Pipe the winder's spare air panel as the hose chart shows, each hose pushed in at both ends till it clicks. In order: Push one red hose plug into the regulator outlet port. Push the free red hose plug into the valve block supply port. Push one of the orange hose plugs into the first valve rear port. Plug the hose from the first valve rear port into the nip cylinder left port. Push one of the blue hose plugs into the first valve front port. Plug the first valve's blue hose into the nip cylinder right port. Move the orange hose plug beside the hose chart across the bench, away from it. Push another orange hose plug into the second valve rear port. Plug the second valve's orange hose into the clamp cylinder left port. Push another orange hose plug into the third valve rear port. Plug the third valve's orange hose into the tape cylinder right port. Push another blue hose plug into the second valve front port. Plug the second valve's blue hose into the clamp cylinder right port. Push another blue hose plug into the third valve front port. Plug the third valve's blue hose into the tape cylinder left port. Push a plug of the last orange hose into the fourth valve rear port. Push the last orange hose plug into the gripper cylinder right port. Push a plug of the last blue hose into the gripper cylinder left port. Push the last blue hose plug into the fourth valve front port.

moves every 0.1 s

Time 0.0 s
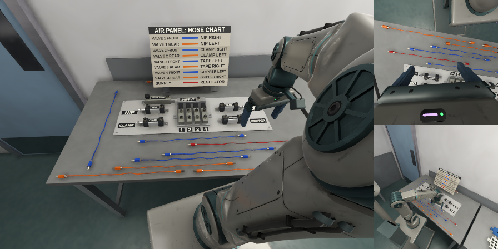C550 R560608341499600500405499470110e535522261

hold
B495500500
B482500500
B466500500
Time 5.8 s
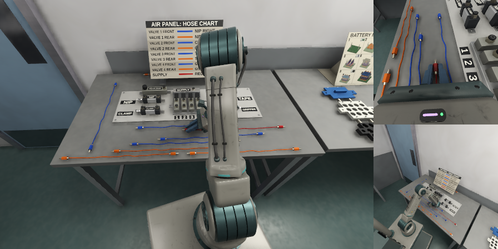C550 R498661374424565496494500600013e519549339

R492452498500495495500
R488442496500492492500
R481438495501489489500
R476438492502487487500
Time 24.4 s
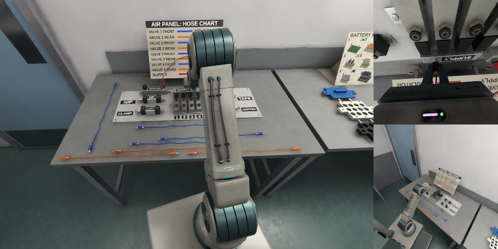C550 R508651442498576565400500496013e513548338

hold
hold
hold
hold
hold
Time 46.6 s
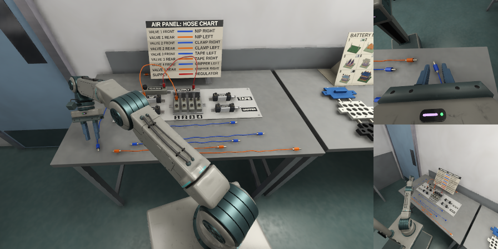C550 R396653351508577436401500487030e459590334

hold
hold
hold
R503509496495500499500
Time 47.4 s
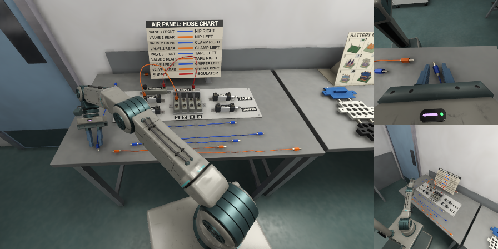C550 R397661348509571430401500487030e458597336

R500510500
R500506501
R500504500500500500470
hold
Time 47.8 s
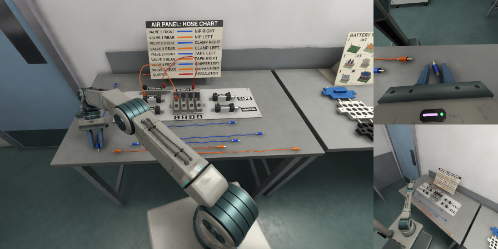C550 R397663348509571430401499487025e458598337

hold
hold
R502504500500500499500
hold
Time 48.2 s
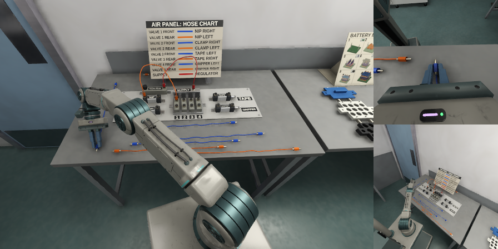C550 R397663348509570430401499487013e458599337

hold
R503488500501500499500
R503471498502500499500
R503451494505501500500
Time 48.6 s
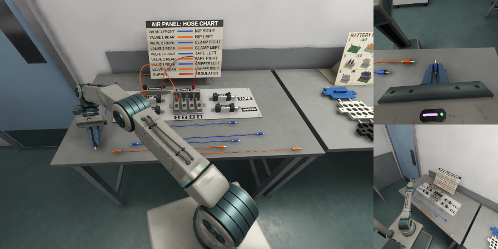C550 R398656348509572431401500487013e459594336

R505443490507501501500
R508438486509500502500
R511437481511500501500
R512438476512501501500
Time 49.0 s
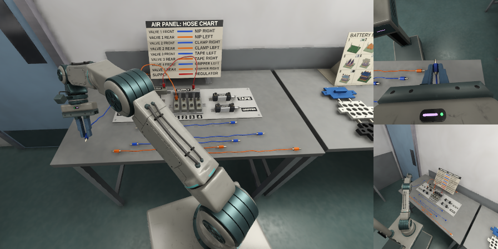C550 R401632341507581441401500488013e465568328

R513439472513501501500
R515442470513500502500
R516443468514500502500
R518445466515501502500
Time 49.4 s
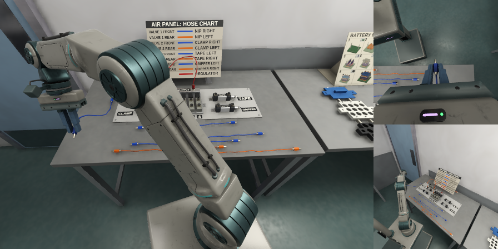C550 R407608328504591458401500489013e477544311

R519446465516501501500
R524448466516501501500
R529451470516501502500
R542461484517501502500
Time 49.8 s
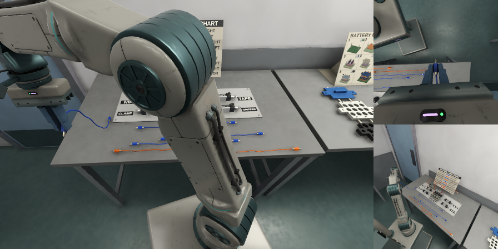C550 R418588315501598480400499490013e494529292

R553473501518500501500
R557494522518501501500
R555511536519501501500
R549525545519501501500
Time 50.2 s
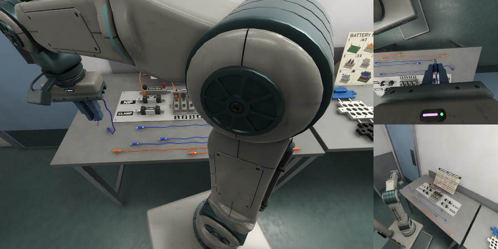C550 R440588325499600507400500492013e514522278

R544530548519501501500
R540534550519501501500
R537536551519501501500
R535537550519500501500
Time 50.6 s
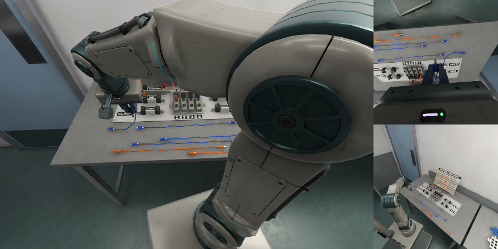C550 R456602345498595532400500493013e523521274

R535537551518500501500
R534537551517501501500
R533537551516501501500
R532535550515501500500
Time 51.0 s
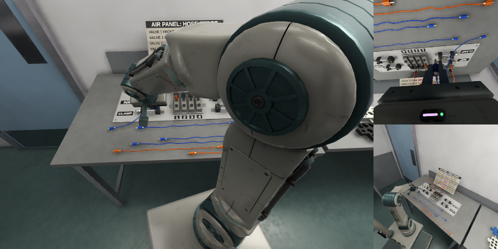C550 R470616366497585553400500494013e521521277

R530533548514500500500
R525529542511500501500
R520524536508500501500
R518520532507501500500
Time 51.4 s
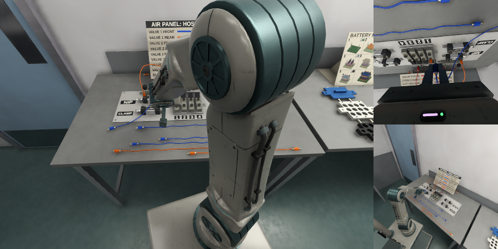C550 R480627382497576564400500495013e515523287

R517519534507500500500e478508527
R515519542506500500500
R512519546505500500500
R507520543
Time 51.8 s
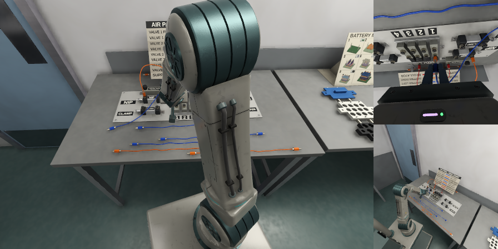C550 R486636398497571570400501495013e507527300

R501521533
R498520521
R499517512
R500509505
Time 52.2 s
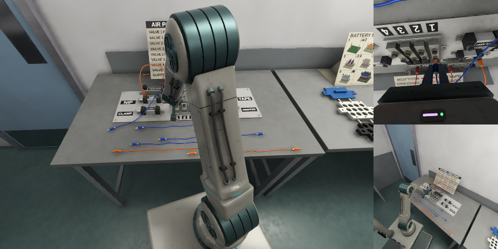C550 R485643406497571570400500496013e505532312

hold
hold
hold
hold
R500505501
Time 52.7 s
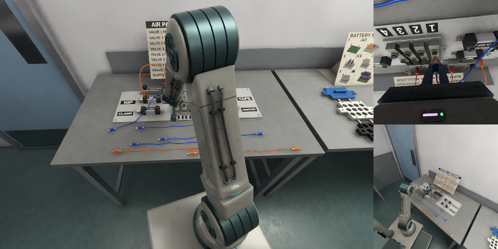C550 R485643406497571570400500495013e505533313

R500510501
R500512501
R500512500
R500511500
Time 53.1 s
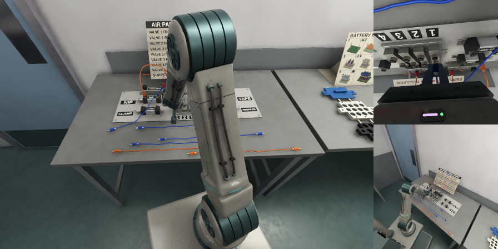C550 R485648406497571570400500496013e506535317

R500510500
R499511500e507505511
R499514500e508507513
R499516500e507508514
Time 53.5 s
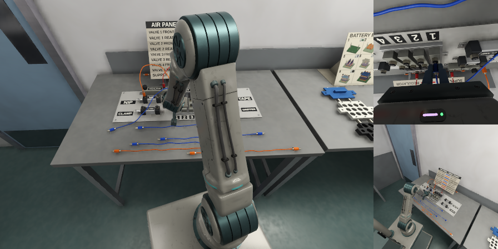C550 R485650407497569572400500496013e508536321

R499519500e505509515
R499517500e503507512
Re500506509
hold
hold
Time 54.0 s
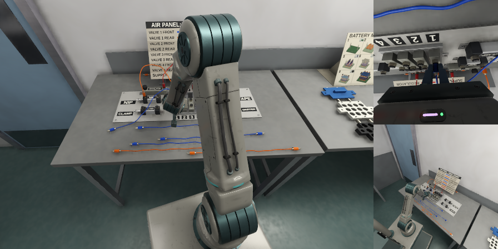C550 R485651407497568573400500496013e509537324

R499507500
R499500500
R499498500
hold
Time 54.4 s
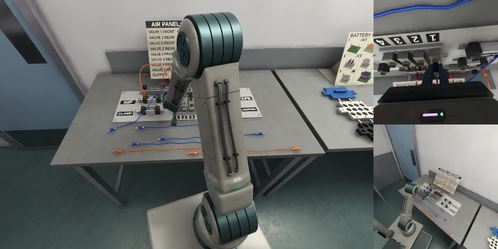C550 R485651406497571571400500496013e509536321

hold
R499498500500500501511
hold
R500499499500500500500
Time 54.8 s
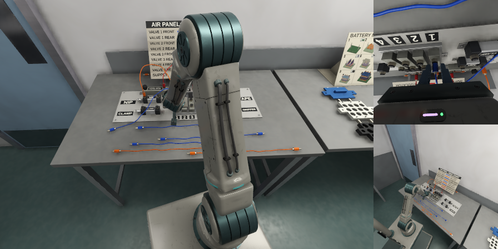C550 R485650407497571570400500496024e510536321

hold
hold
hold
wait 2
R501488491500500500506
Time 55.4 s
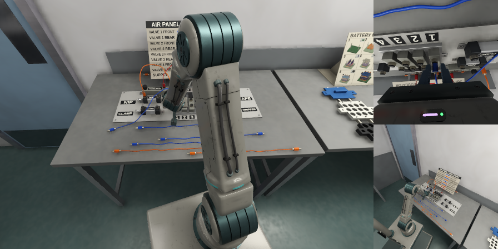C550 R485651406497571570400500496024e509536321

R501476479
R501466465
R501467458499501500500
R495477467496503500500
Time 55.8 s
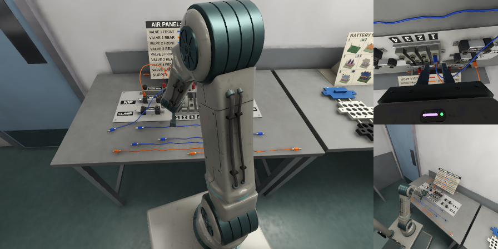C550 R486639394497571570400500496030e512528305

R487489479493505500500
R481497488491507500500
R480498489490507500500
R481497488490507500500
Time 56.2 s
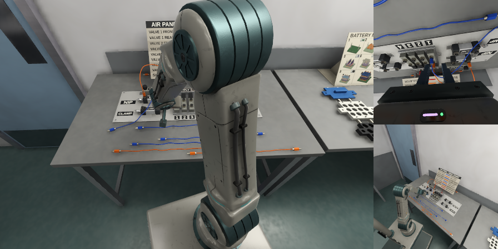C550 R479636387502578562400500504030e510526299

R477498489488509501500e502503510
R468499490483513502500
R461499491478516504500
R455500492475518506500
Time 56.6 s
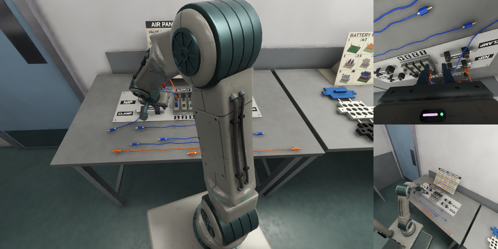C550 R467634383509590542402500520030e508529306

R455500493473519508500
R456501494473520511500
R457501495474520512500
R458502495476520514500
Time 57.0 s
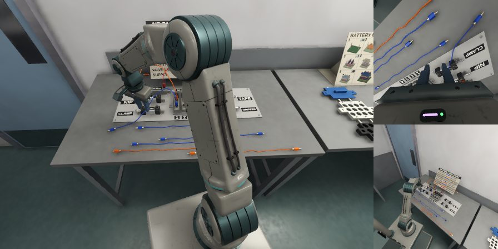C550 R449634380502600504411500546030e504538321

R458503496477520515500
R459504496478520517500
R458505496479520518500
R456508496480520520500
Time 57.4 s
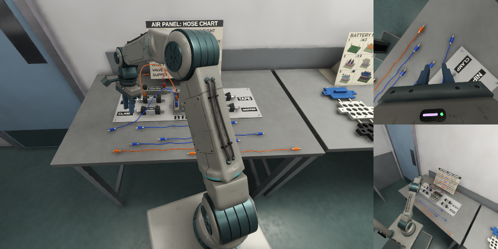C550 R431635378477594476427500568030e502548334

R454512495481520521500
R453519495483520522500
R454524495486519522500
R463530496489516518500e512531527
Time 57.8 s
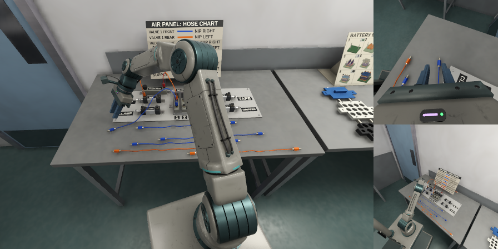C550 R412641376443575465447500585030e505558344

R474533497493512514500
R485532498496507508500
R493527499
R498516499
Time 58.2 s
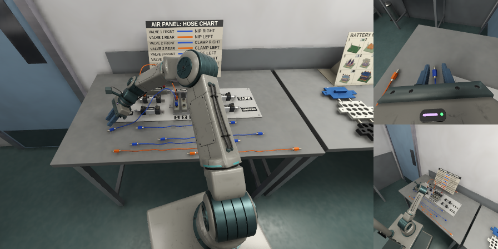C550 R405652376431564467457500590030e507569352

hold
hold
hold
R502508497500499500493
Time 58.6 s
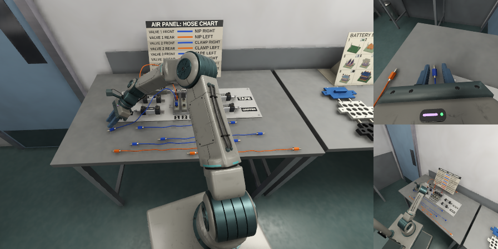C550 R405654375431564467457500590030e507570353

R503515494500498500500
R502519495
R501518498
R501514500
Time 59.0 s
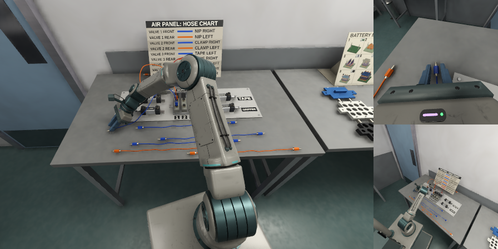C550 R405660374431564466456500590023e507573355

R501511500
R500506500
R500504500501500500477
hold
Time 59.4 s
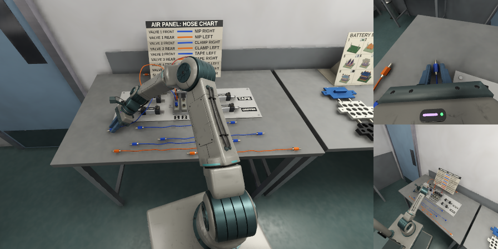C550 R405663374431564466456500590013e506575356

hold
hold
R499504500500500499500
hold
hold
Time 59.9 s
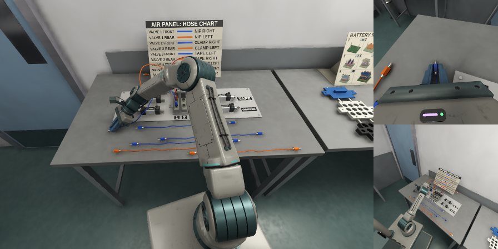C550 R405663374431564466456500590013e506575356

R503490502501499499500
R508474504502497497500
R514456506504493492500
R519449507507489486500
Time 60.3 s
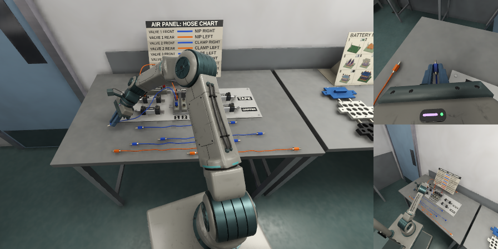C550 R409651376438570464450500587013e506567351

R523447509511485482500
R529447510515482480500
R533451512517481479500
R534456512518480479500e489478476
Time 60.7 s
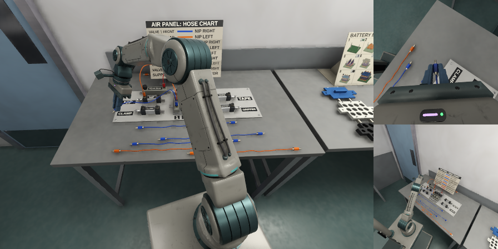C550 R419633379464588468433499574013e499553339

R535462512519480480500
R537466513521480482500
R539470514522480484500
R539475516523480485500
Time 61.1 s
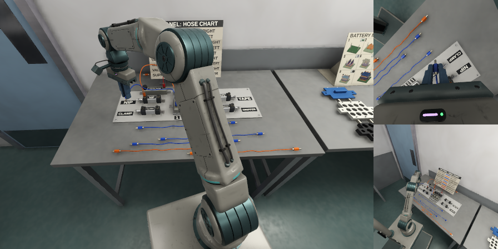C550 R436619385496600494413499549013e499544329

R540480521524480487500
R539485526525480489500
R537495533526480491500
R532507540526480493500
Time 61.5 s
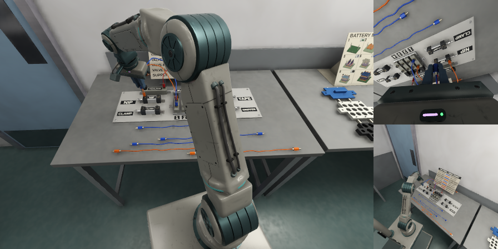C550 R451615396506595529403499524013e503535317

R524521547526480494500
R516531550525481496500
R510537548522483498500
R507539542516487500500e489515519
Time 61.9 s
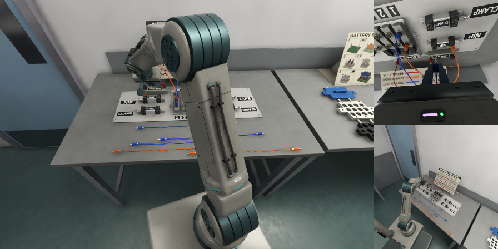C550 R458627416500581559400500500013e503536318

R505538533509493500500e487518522
R503536525e487520523
R500530517501499500500
R500525511
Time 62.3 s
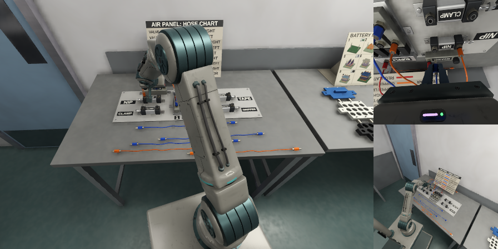C550 R459640425498578563400501495013e498543327

R501514505
hold
hold
hold
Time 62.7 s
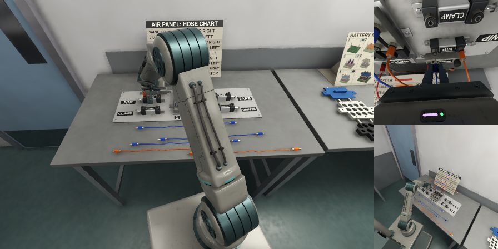C550 R459643426497577563400500495013e497545328

hold
R500506500
R500511499
R499514499
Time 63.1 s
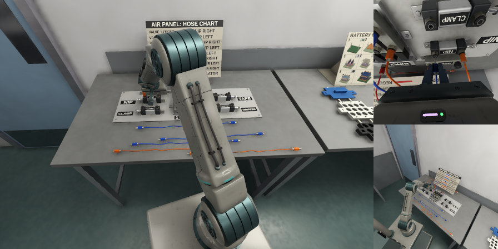C550 R459646426497578563400500496013e496546329

R499512500
R500510500
R501510500
R499511499
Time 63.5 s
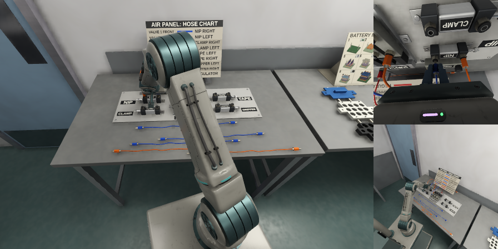C550 R459649426497577564400500496013e493548330

R499514499
R499517499
R500520499
R500520499
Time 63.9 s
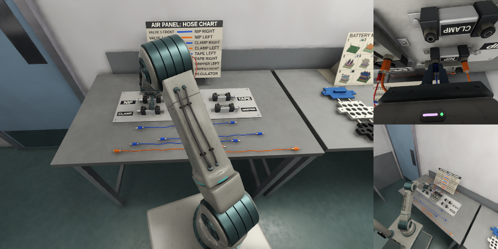C550 R459652427497576565400500496013e489549330

hold
hold
R499507499
R499500499
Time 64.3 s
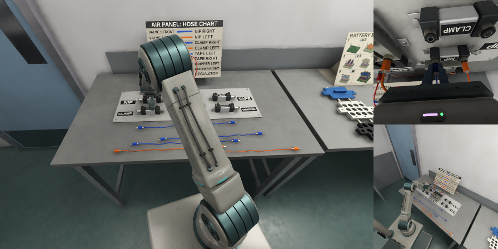C550 R459651426498576565400500496013e489549329

R500498499
hold
hold
R499498499500500500511
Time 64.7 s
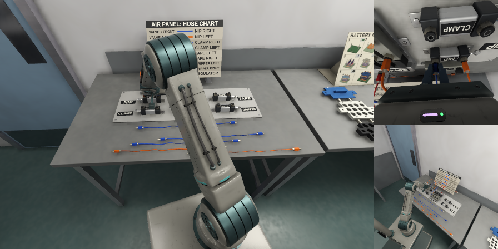C550 R459651426497577563400500496014e491549330

hold
R500499499
hold
hold
hold
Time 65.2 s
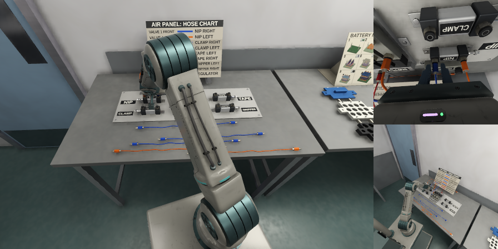C550 R459651426497577563400500496024e492548330

R501490490500500500508
R501480478
R501473463
R501475455499499500500
